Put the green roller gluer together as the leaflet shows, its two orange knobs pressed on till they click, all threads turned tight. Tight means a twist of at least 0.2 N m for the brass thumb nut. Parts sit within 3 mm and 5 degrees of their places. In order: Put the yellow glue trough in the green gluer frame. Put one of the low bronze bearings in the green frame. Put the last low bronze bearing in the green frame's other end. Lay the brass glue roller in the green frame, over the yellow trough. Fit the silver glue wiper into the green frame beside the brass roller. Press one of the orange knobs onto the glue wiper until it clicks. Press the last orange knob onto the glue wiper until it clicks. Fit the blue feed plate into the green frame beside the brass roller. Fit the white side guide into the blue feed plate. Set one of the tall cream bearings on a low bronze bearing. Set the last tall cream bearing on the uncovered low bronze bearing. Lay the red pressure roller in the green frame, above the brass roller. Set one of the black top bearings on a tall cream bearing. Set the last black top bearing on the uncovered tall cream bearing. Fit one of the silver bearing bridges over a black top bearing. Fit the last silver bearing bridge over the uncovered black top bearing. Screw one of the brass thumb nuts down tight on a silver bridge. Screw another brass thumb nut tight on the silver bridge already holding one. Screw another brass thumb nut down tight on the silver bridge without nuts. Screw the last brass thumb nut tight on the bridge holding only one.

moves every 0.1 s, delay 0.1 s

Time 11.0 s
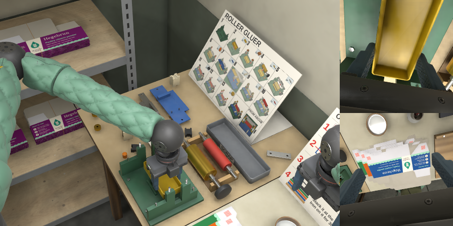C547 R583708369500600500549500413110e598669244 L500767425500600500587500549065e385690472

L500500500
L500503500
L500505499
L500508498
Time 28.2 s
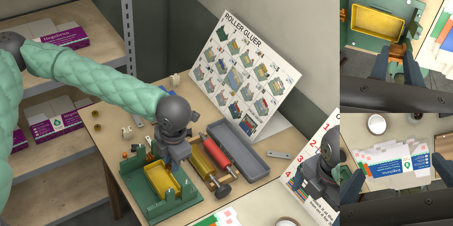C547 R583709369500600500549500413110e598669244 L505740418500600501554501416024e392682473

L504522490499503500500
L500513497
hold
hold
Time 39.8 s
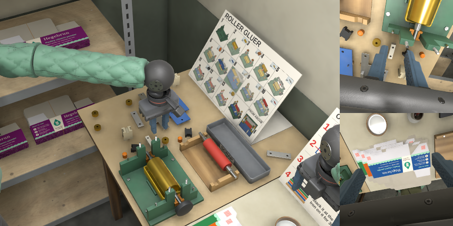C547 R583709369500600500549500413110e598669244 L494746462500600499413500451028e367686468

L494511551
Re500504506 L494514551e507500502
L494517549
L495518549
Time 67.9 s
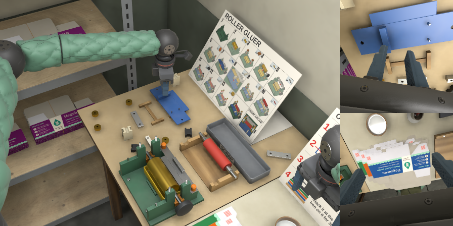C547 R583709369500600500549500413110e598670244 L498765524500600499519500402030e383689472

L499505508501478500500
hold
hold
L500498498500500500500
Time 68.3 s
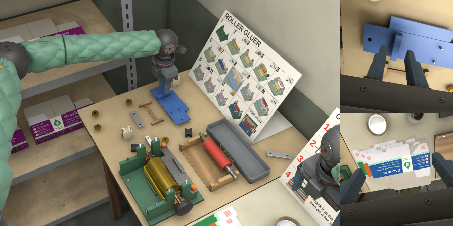C547 R583709369500600500549500413110e598670244 L498768529499600500550500413030e386690472

L500500498
L500507499
L499514499
L499517498
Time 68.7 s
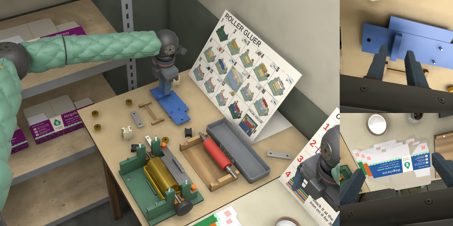C547 R583708369500600500549500413110e598670244 L498769528499600500550500414030e386690472

L500515498
L500510498
L500504498
L500500499
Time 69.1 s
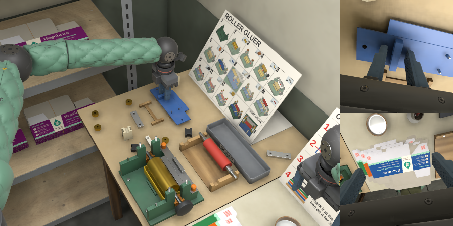C547 R583709369500600500549500413110e598670244 L498776528499600500550500413030e387692472

hold
hold
L499498498500500499470
Le509498501
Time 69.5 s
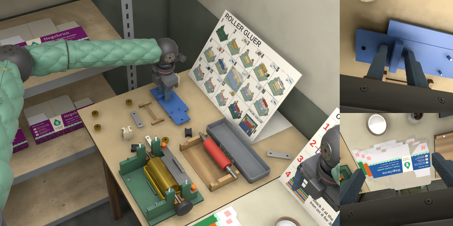C547 R583708369500600500549500413110e598670244 L498777528500600500550500413030e387693472

hold
L500497499
hold
hold
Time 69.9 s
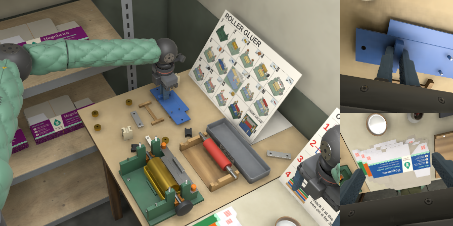C547 R583709369500600500549500413110e598669244 L498777528500600500550500413012e387691472

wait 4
L499496498
hold
hold
L500497499
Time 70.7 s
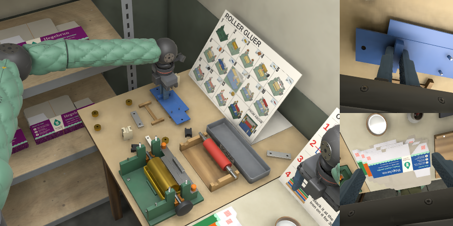C547 R583708369500600500549500413110e598669244 L498777528500600500550500413012e387691472

hold
L500491498
L499481497
L497470490
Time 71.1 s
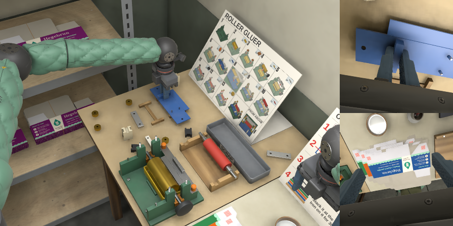C547 R583709369500600500549500413110e598669244 L498775528500600500550500413012e387691472

L495462477
L492460465
L490463457
L489467453
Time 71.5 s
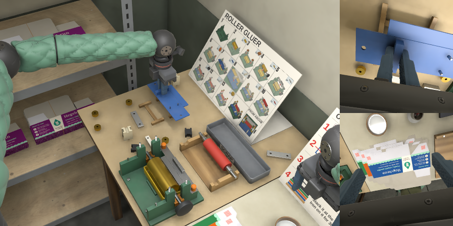C547 R583708369500600500549500413110e598669244 L496761518500600500550500413012e379688471

L490470451
L489473449
L488476449499501501500
L489477449
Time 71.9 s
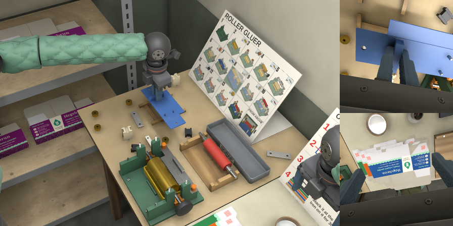C547 R583708369500600500549500413110e598669244 L491750498500600501550500413012e368687469

L489477446
L488479446
L487481445
L488485445
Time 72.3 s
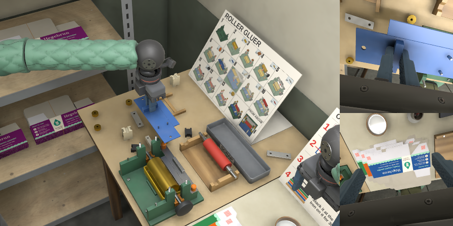C547 R583708369500600500549500413110e598669244 L486741476500600501549501413012e361686466

L488487445
L488490444
L488494443
L488501445
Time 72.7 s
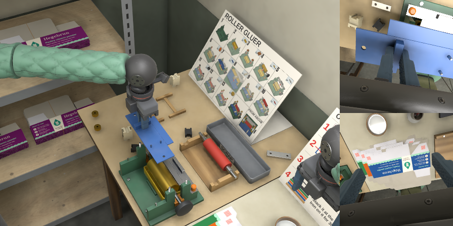C547 R583708369500600500549500413110e598669244 L481737454500600501549501413012e356686465

L488511446
L490524456499501500500
L493537470
L496539485
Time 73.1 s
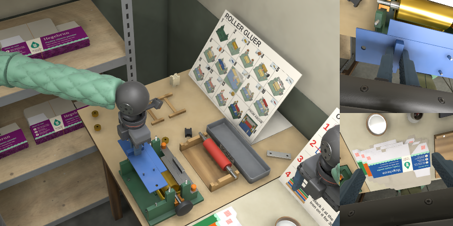C547 R583708369500600500549500413110e598669244 L477744434499600500549501413012e355687464

L498534493
L499521497
L500507498
hold
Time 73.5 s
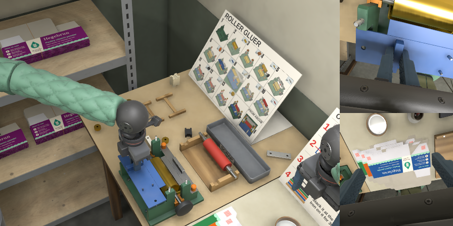C547 R583709369500600500549500413110e598670244 L476757432499600500549500413012e355689464

hold
hold
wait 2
L500499499
L500499499
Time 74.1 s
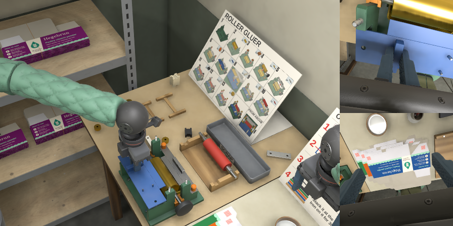C547 R583709369500600500549500413110e598669244 L477757432499600500549500413012e356689464

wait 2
L499499499
L499500499
L500503499
L500506499
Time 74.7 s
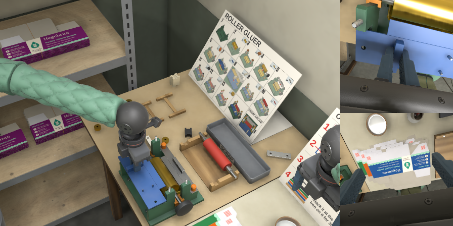C547 R583708369500600500549500413110e598669244 L477758432499600500549500413012e356689464

L500509499
L499509499
L499505498
hold
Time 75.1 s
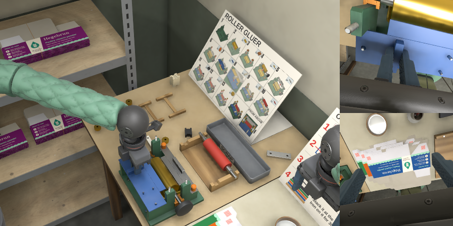C547 R583709369500600500549500413110e598669244 L477762432499600500549500413012e356690465

hold
hold
L500500499500500500510
hold
hold
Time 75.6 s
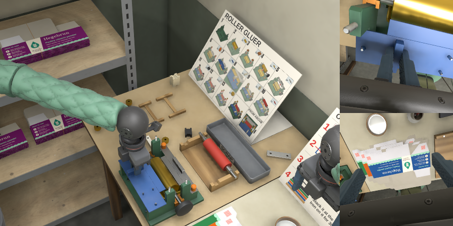C547 R583708369500600500549500413110e598670244 L477762432500600500549500413013e356690465

hold
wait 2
L500486499
L500471500500503499500
L501459506500512499500
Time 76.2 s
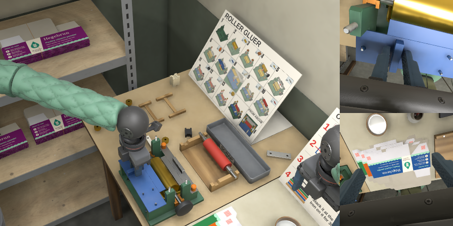C547 R583709369500600500549500413110e598670244 L477761432499600500549500413022e356690465

L502457513500523500500
L505464523500531500500
L507477531500536500500
L508491537501537500500
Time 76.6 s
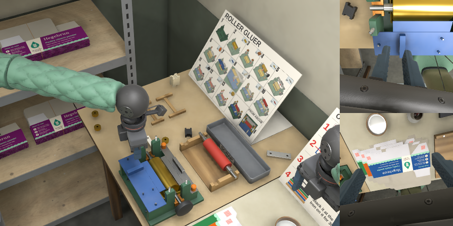C547 R583708369500600500549500413110e598669244 L478745438500600499522499402022e354688464

L508501538501537500500
L508509538501537500500
L508516538501537500500
L508524538501537500500
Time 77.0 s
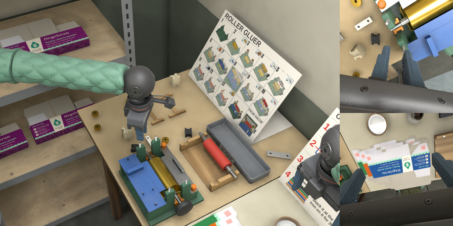C547 R583709369500600500549500413110e598670244 L481745454500600499469499405022e355688464

L507530536500536500500e514503506
L506537530500534500500
L505541524501530499500
L503541515501523499500
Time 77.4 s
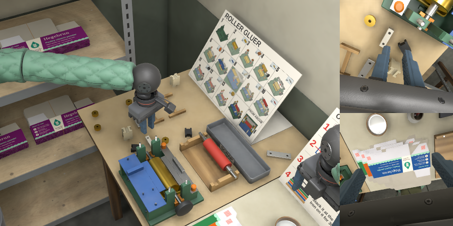C547 R583708369500600500549500413110e598669244 L485757469500600499426499433022e359689466

L501533507501516500500
L500517501501508500500
L499505499
hold
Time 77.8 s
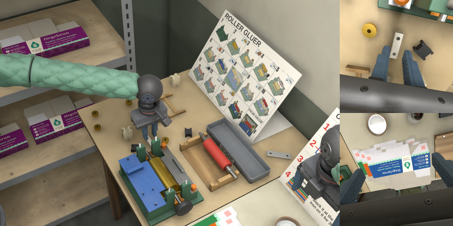C547 R583709369500600500549500413110e598669244 L486771474499600499411499454022e362691467

hold
L500507498
L500515498
L500518499500501500500
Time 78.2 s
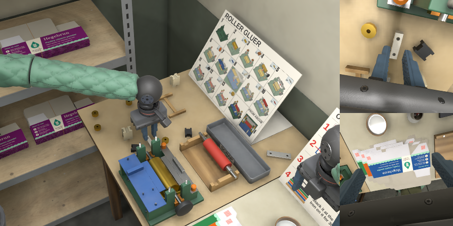C547 R583708369500600500549500413110e598669244 L485773474500600500411500454022e362692467

L500515499
L500509499
L499504498
L499500499
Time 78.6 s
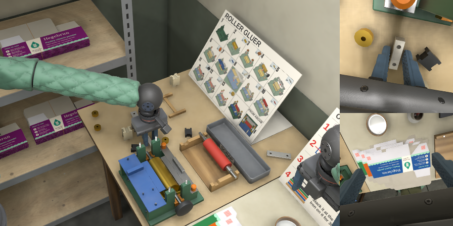C547 R583709369500600500549500413110e598669244 L486780474500600500411499455022e363693467

hold
L500498499500500499478
hold
hold
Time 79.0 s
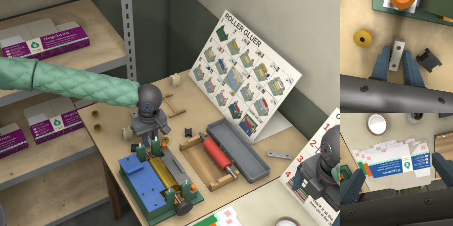C547 R583708369500600500549500413110e598669244 L486780474500600500411500455022e363693467

hold
hold
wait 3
L499488499501499500500
L499476498
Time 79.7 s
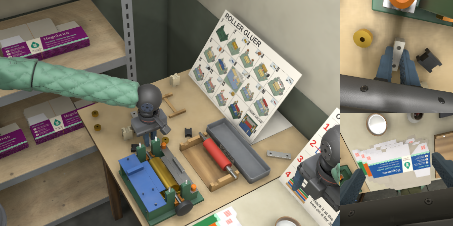C547 R583709369500600500549500413110e598669244 L486780474500600500411500454013e363693467

L500463497500496500500
L500454495500493501500
L500448490500489501500
L500449485500486500500
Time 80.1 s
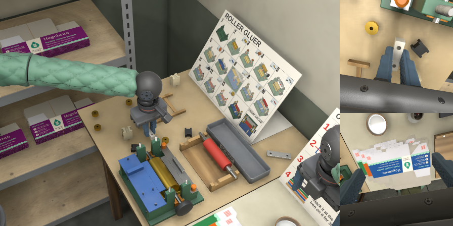C547 R583708369500600500549500413110e598669244 L486764473500600500415500448013e360691466

Re499503507 L500451478499482500500e503492501
L500454471499478500500
L500458460500472500500
L501466453500469501500
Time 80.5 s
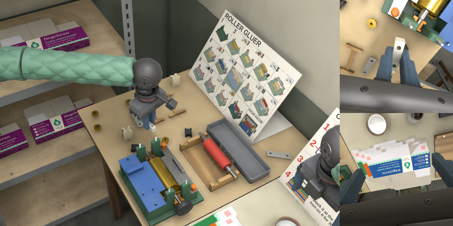C547 R583709369500600500549500413110e598669244 L486745463501600500433501426013e359688466

L501482448499468501500
L501491447499467500500
L500500446500466500500
L501508446500466500500
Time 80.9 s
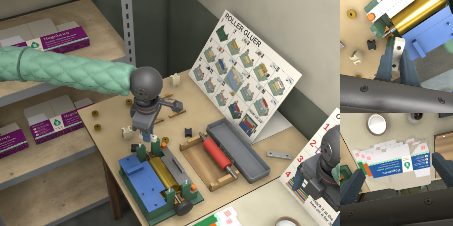C547 R583709369500600500549500413110e598669244 L486738442500600501474501403013e362687467

L501515448499467500500
L500520450499467500500e524503507
L500526455499468500500
L500529462500469500500
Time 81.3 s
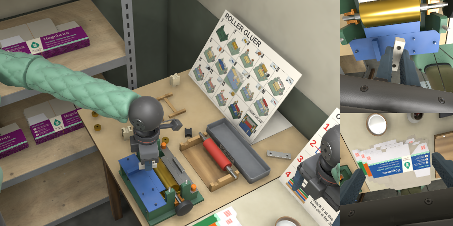C547 R583708369500600500549500413110e598669244 L487746422500600501521501402013e369688469

L500528476500477500500
L500522488500486499500
L499512495499494499500
hold
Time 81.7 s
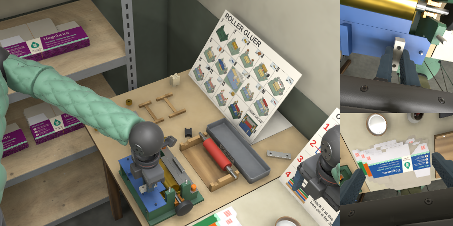C547 R583709369500600500549500413110e598669244 L487757413500600500548500412013e375691470

L499499498500500500500
L500498499
hold
L500499499
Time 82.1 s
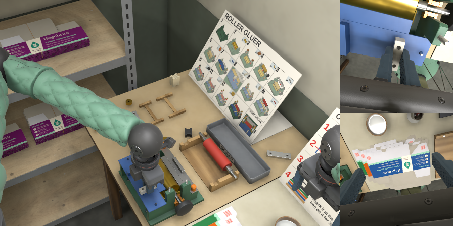C547 R583708369500600500549500413110e598669244 L487757413500600500549500413013e375692470

L499501499
L499503499
L499506499
L500508499
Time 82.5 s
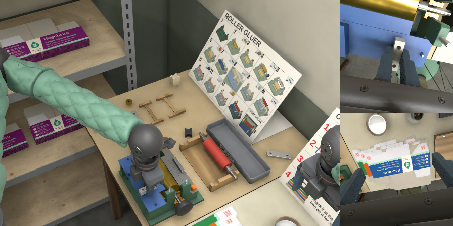C547 R583708369500600500549500413110e598669244 L487759413500600500549500413013e375692470

L500507499
L500504499
hold
hold
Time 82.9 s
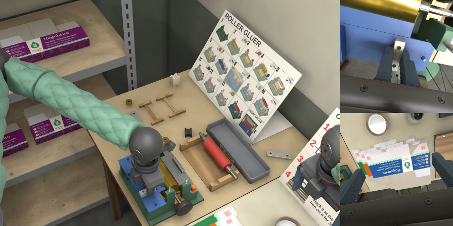C547 R583708369500600500549500413110e598669244 L487761413500600500549500413013e375693470

L499500499500500500510
hold
hold
hold
L500498498
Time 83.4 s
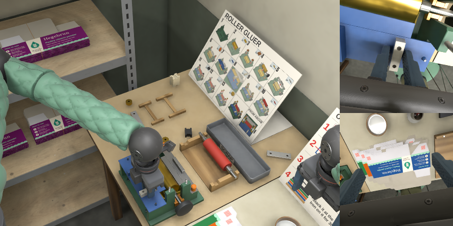C547 R583709369500600500549500413110e598669244 L487762413500600500549500413023e375693470

hold
hold
hold
L499485500
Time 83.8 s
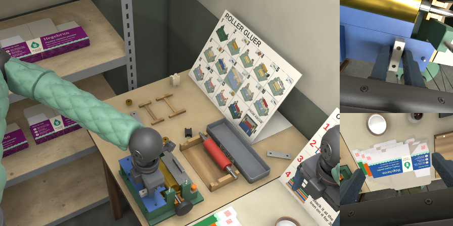C547 R583708369500600500549500413110e598669244 L487762413500600500549500413023e375693470

L498473503500500500517
L494469517500501500500
L490472532500503501500
L486477543500503500500
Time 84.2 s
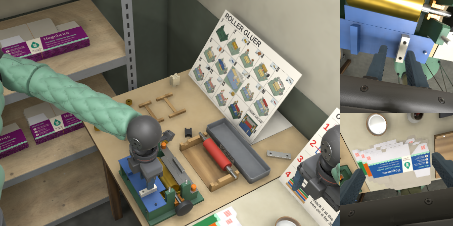C547 R583709369500600500549500413110e598669244 L485752418500600500548500412040e372691470

L485483546500503500500
L485487548501502500500
L485490548501502500500
L485493547501503500500
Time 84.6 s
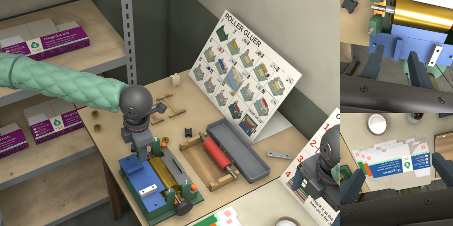C547 R583708369500600500549500413110e598669244 L479746438500600500544500410040e357688465

L484496549
L484500548500502500500
L485504548500503500500
L485510546501503500500
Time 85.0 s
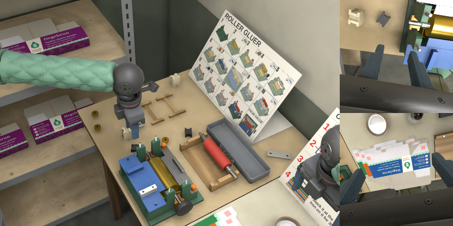C547 R583708369500600500549500413110e598669244 L473746459500600499541499409040e347687461

L486516545501502500500
L487525540501502500500
L490532532501502500500
L493533519501502500500
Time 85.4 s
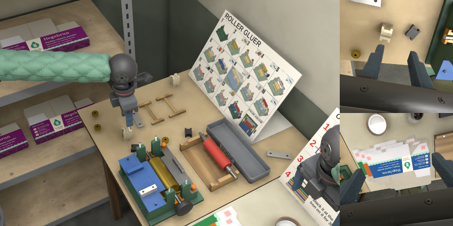C547 R583708369500600500549500413110e598669244 L467754477500600500537499407040e342687458

L496530509
L499517502
L500504499
hold
